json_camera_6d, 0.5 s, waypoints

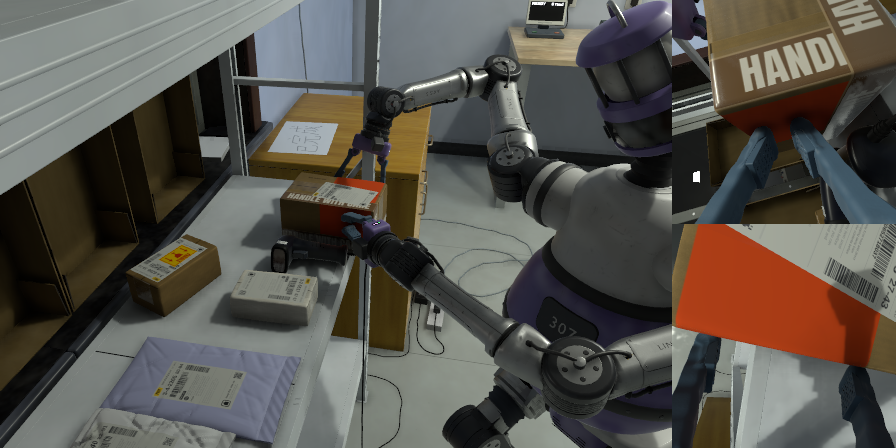R 54 -89 1259, -29 93 20, -94 -32 14, 100. L 29 1 1110, -49 -36 79, 7 89 45, 14. Camera 676, -1 -85 -53
{"right": {"position": [0.054, -0.089, 1.259], "rotation": [-0.192, 0.148, -0.970, -0.936, -0.324, 0.136], "gripper": 0.100}, "left": {"position": [0.029, 0.001, 1.110], "rotation": [0.869, -0.271, 0.414, 0.065, 0.892, 0.448], "gripper": 0.014}}

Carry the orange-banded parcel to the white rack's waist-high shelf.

{"right": {"position": [0.059, -0.095, 1.263], "rotation": [-0.196, 0.215, -0.957, -0.948, -0.291, 0.128], "gripper": 0.100}, "left": {"position": [0.039, 0.004, 1.105], "rotation": [0.876, -0.262, 0.405, 0.067, 0.898, 0.435], "gripper": 0.009}}
